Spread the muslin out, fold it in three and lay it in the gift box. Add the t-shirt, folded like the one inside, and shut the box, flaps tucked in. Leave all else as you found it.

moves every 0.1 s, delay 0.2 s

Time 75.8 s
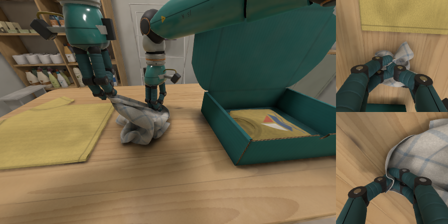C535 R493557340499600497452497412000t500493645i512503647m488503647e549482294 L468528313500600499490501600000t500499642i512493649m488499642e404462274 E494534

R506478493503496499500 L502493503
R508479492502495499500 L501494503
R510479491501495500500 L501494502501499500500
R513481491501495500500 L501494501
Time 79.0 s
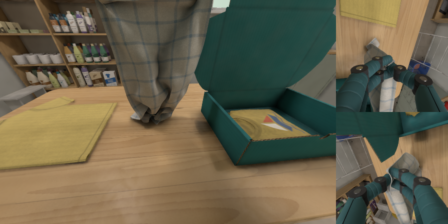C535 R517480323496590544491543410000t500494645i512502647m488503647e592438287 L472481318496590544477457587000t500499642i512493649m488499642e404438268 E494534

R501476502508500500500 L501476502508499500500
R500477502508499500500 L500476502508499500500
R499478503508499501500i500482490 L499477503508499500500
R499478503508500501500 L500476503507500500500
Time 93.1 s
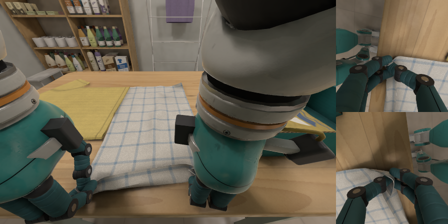C540 R516554269500600500484500401000t500492644i512506646m488506646e587482286 L470551267500600500484500599000t500501641i512491647m488496642e397477276 E500540

R500501499500499500500t500494500i500507500m500509500 L500501499500501500500t500509501i500491500m500493501
R500500499500498500500 L500500499500501500500
R500500498 L500500498500502500500i500501500
R500500499500499500500t500501500
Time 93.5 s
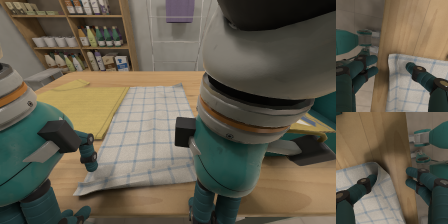C540 R516554268500600500486500401050t500465645i512532646m488533647e587482286 L470551267500600500486500599050t500534645i512466646m488467647e397477276 E500540

R500501499500499500500 L500501499500501500500
R500501499500498500500 L500501499500501500500
R500500498 L500500498500502500500
R500500498500499500500
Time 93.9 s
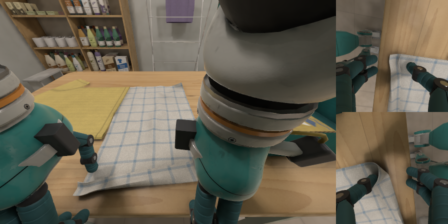C540 R516554268500600500488500401050t500466645i512533647m488533647e587482286 L470551266500600500488500599051t500535646i512467646m488467647e397477276 E500540

hold
hold
hold
hold
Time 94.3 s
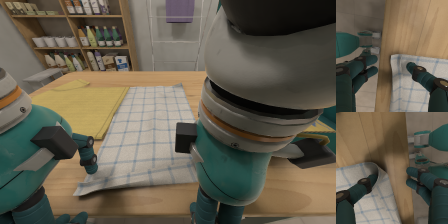C540 R516554267500600500490500401050t500466645i512533647m488533647e587482286 L470551265500600500490500599051t500535646i512467646m488467647e397477276 E500540

hold
R500499501 L500499500
Re498503506 Le500501506
R500500500e498508510 L500500500e500505510
R500502499e498512510 L500502500e500510510
Re499505506 L500499501e500505505
L500499500
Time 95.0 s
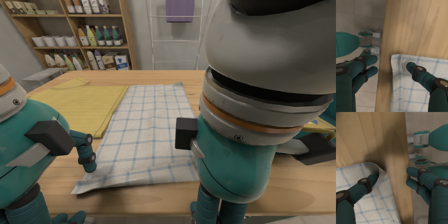C540 R516552267500600500489500401050t500466645i512533647m488533647e586481288 L470549265500600499490501599051t500535646i512467646m488467647e397476279 E500540

hold
hold
hold
hold
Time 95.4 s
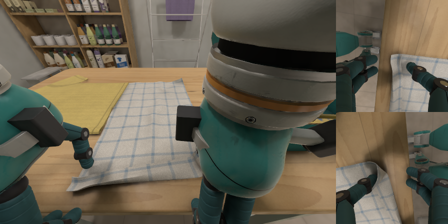C540 R516549267500600501489501401050t500466645i512533647m488533647e586480290 L470547266500600500490500599051t500534646i512467646m488467647e397475280 E500540

R500501500499500500500 L500501500499501500500
R500502500498499500500 L501502499498501500500
R501502500497499500500 L501503499497501500500
R501502500497499500500 L501503500
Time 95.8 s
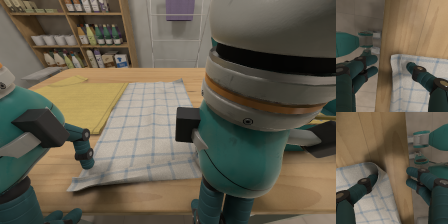C540 R516549267500600500490500401050t500466645i512533647m488533647e586480290 L470547266499600499490501600051t500534646i512467646m488467647e397475280 E500540

R500502500497499500500 L501502500498500499500
R500502499 L501502500498501499500
R500502499498500500500 L500502500
L500501500499500500500
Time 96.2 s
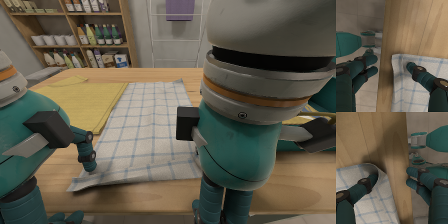C540 R516550267500600496491496400050t500466645i512533647m488533647e587481289 L470548265500600496491505600051t500534646i512467646m488467647e397476280 E500540

L500500500
hold
R500502499t500500501
R500500499 L500500499
R500499498 L500499497499500500500
R500498498498500500500t500501500 L500499495498500500500
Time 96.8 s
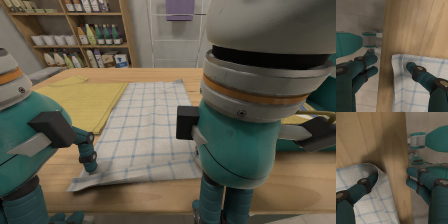C540 R516550267500600495491495401050t500465645i512533647m488533647e587481289 L470548265500600494492506599051t500535646i512467646m488467647e397476280 E500540

R500497497497499500500 L500499494498500500500
R501497495496499500500 L500499493497501500500
R502498494496499500500 L500499493496501500500
R502499493497498500500 L500499494497501500500
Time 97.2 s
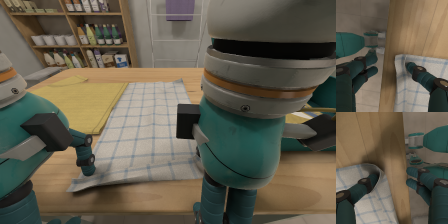C540 R516549266500600492492492401050t500466646i512533647m488533647e587480289 L470548263500600492491508599051t500535646i512467646m488467647e397476280 E500540

R502499494497498500500 L500500494497501500500
R502500493497499500500 L500500495497501500500
R502500493497499500500 L501499495497501500500
R502499493497498501500 L501499495497501500500
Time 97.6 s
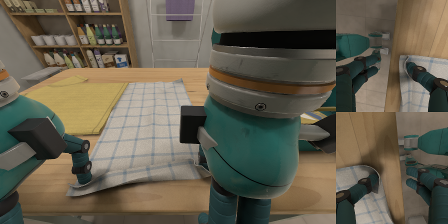C540 R517548263500599488494488401050t500466646i512533647m488533647e588481289 L470548260500599488493512599051t500535646i512467646m488467647e397476280 E500540

R502499494497498501500 L500500495497501500500
R502500493497499500500 L500500495497501500500
R502500493497499500500 L500499494497501500500
R502499493497499500500 L500499494497501500500
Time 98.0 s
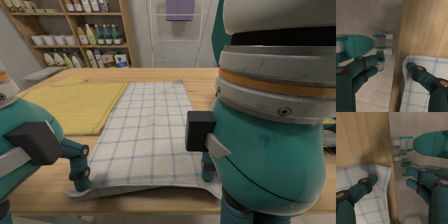C540 R518548260500599483496483401050t500466646i512533647m488533647e590481288 L470547258500599483495517598051t500535646i512467646m488467647e397477280 E500540

R502499493497499500500 L500499494497500500500
R501500493497499500500 L501500494497500499500
R501500493497499500500 L501500494497501499500t500499499
R501499493497499500500 L500499494497501500500
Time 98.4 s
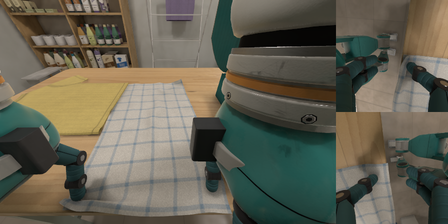C540 R519548257500598479498479402050t500466646i512533647m488533647e590482288 L470547256500598479496521598051t500535646i512467646m488467647e398477280 E500540

R502499493498499500500 L500499494
R502500493498499501500 L500500494498500500500
R502500493497499500500 L500500494497500500500
R501500495 L500500496
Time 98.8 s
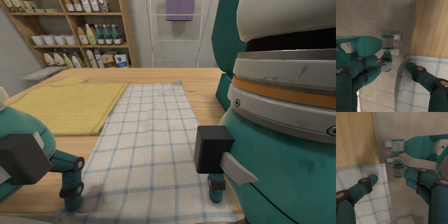C540 R519547254501597475499475403050t500466646i512533647m488533647e591483287 L471546253500597475497525597050t500534645i512467646m488467647e398478280 E500540

R500500497499500500500 L500500498499500500500t500500501
L500500499
hold
hold
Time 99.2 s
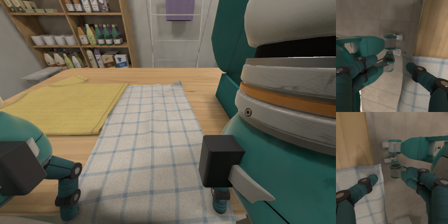C540 R520547251501596472500472404050t500466646i512533647m488533647e591483287 L470546251500596473497527596050t500534645i512467646m488467647e398478279 E500540

hold
hold
hold
hold
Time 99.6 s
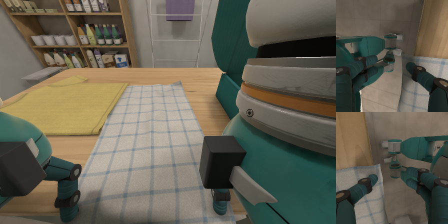C540 R520547251500596472500472404050t500466646i512533647m488533647e591483287 L471546251500596473497527596050t500534646i512467646m488467647e398478279 E500540

hold
hold
hold
R500491502502500500500t500502500i500498500m500498500 L500491502501500500500t500498500i500502501m500502500
R499483505503500500500t500505499i500496499m500497499 L500483504503500500500t500495499i500503500m500503499e501484504
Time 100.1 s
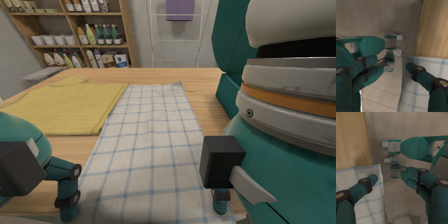C540 R520547251500596472500472404050t500466646i512533647m488533647e591483287 L471546251500596473497527596050t500534646i512467646m488467647e398478279 E500540

R498481508504500500500t500502500i500498500m500498500 L500482508504500500500t500499500i500502500m500502500
R498483510504500500500 L500484510504500500500
R498484511504500500500e498482503 L501485511504501500500e498510496
R497484513504500500500 L501484513504501500500e496533491
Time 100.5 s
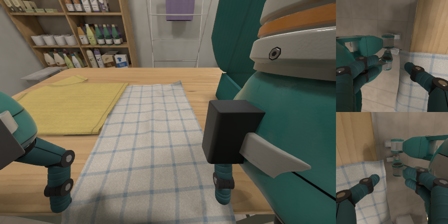C540 R519540254500597477500477403045t500469645i512531646m488531646e590479288 L470540254500597477497523597045t500531645i512469647m488469646e398473281 E500540

R495482520506501500500 L500483520506501500500e497518495
R493481527507501500500 L500482528507501500500
R493482532507501500500 L501482533507501500500
R493486533506502500500 L501486535506501500500
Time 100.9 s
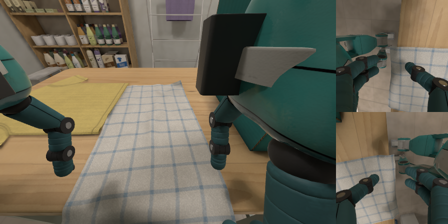C540 R517533262500599485499485401045t500468646i512531647m488531647e590472290 L471533261500599485498515599046t500532646i512469646m488469647e396479279 E500540

R492489535505502500500 L501490537506501500500
R492493536504501499500 L501494537505501500500
R492497536503501499500 L500497537503501500500
R491499537503501499500 L500499537503501500500
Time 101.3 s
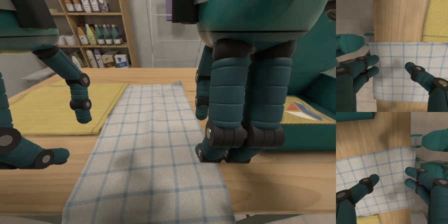C540 R514528277500600493497493400045t500468646i512531647m488531647e588466291 L471527277500600494500506600046t500532646i512469646m488469647e396473280 E500540

R491500537503502499500 L500500537503500500500
R491501536503502498500 L500501537
R491501536502501497500 L499501537502500500500
R491501537502501497500 L499501537
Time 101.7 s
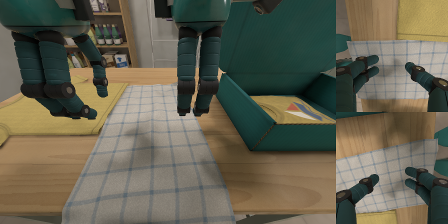C540 R510528293502600497495497400045t500468646i512531647m488531647e584464292 L471527293500600497500503600046t500532646i512469646m488469647e397472281 E500540

R491501537502501498500 L499502537502500500500
R492502537501501498500 L500502537
R493502537501502497500 L500502538
R493503537501502497500 L499503538
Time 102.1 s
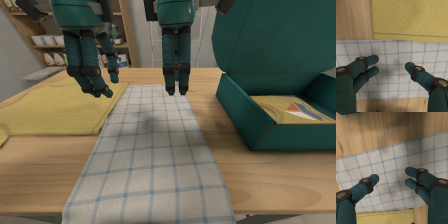C540 R507528310506600499493499400045t500468646i512531647m488531647e576464294 L471528310500600499501501600046t500532646i512469646m488469647e401472283 E500540

R493506537501502498500 L499505537
R494509536501502499500 L499508536
R495511536501503499500 L499511536
R496511533501503498500 L499512533502500500500
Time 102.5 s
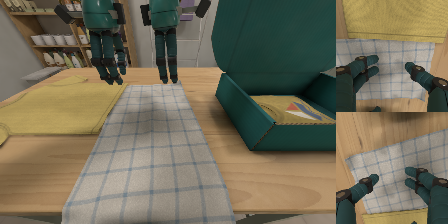C540 R504531326510599499490500400045t500468646i512531647m488531647e566465295 L471529326500600499501501600046t500532646i512469646m488469647e407472286 E500540

R497509525 L499510525
R498506515501501500500 L500506515
R500503507501501500500 L500503506
R500501502
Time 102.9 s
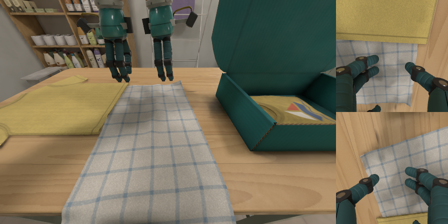C540 R502535339512599499487500401045t500468646i512531647m488531647e555467295 L470534339500600499501501600046t500532646i512469646m488469647e414474289 E500540

hold
L500500500
Rt500501500 L500500501t500499500
R500500504500499501500t500507499i500495499m500495499 L500500504499499500500t500492498i500506499m500506499
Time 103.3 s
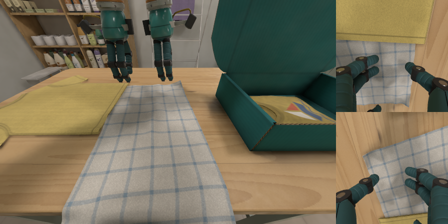C540 R502536340513599499486501401045t500468646i512531647m488531647e553467295 L470534339500600500501500600046t500532646i512469646m488469647e415474289 E500540

R500501508499497503500t500503500i500497500m500497500 L500501507t500497500i500503500m500503500
R500503511498495504500t500508498i500493499m500494499 L500502510499498500500t500490497i500508498m500508498
R500505514498494504500t500499500i500500501m500500501 L500503512499497500500t500502500i500500501m500500501
R500506516498494504500i500501500 L500504512499497500500t500502501m500499501
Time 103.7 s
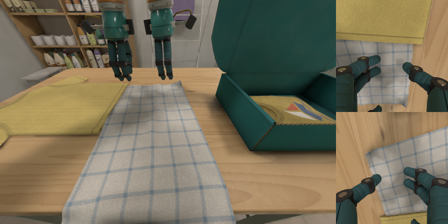C540 R502536342510600499489500401038t500472645i512528646m488528646e553468295 L470535342500600499499501600038t500528645i512472646m488472646e416474290 E500540

R499507515499494505500t500496501 L500506512499498500500i500497501m500497501
R499509514499494505500 L500509512499498500500t500502501
R500512513499495504500 L500511511499498500500
R500515509499496502500 L500513508
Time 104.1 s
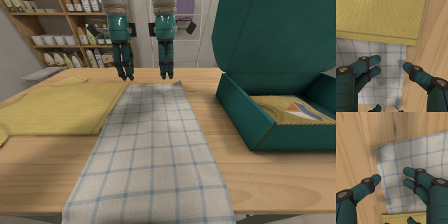C540 R502539348503600497498497400039t500472645i512528647m488528647e548470294 L470537347500600497495503600039t500529646i512472647m488472647e421475291 E500540

R500517505500498501500 L500515505500499500500
R499517503 L499517502
R500516502 L500517500
R500512500 L500513500
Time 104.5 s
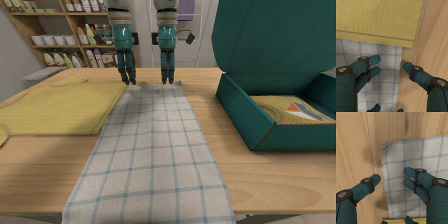C540 R502545352500600495503495400040t500471645i512528646m488528647e541474292 L470543350500600496493504600040t500529646i512472647m488472647e426477292 E500540

R500508500 L500508500
R500504500500500500500
L500501500
R500500500
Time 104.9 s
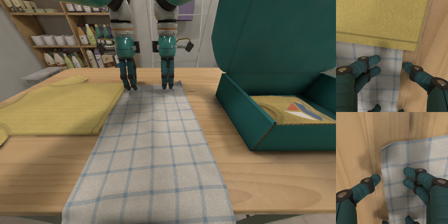C540 R502550352501600496503496400040t500471645i512528646m488528647e537476290 L470548350500600496493504600040t500529646i512472647m488472647e427480292 E500540

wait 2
R500501500 L500501500
R500503500 L500503500
R500504500 L500504499
R500503500 L500503500
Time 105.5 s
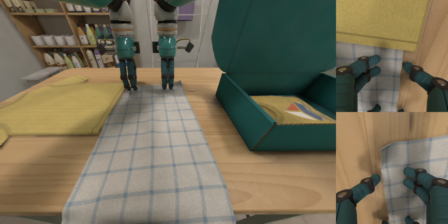C540 R502550352500600496503496400040t500471645i512528646m488528647e536477290 L470548350500600496493504600040t500529646i512472647m488472647e427480292 E500540

R500503500 L500503500
R500504500 L500504500
hold
Lt500501500
